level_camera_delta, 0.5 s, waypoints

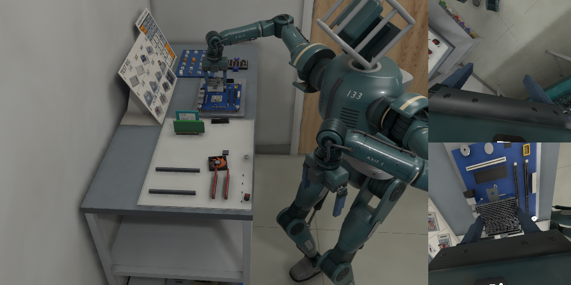R -31 943 1645, 1 100 0, 100 -1 -8, 69. L 250 801 775, 0 100 0, 50 0 -87, 110. Base. Camera 1916, -3 62 79, 100 4 0

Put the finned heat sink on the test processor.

R500528502500500500490 L500501500 B500500500
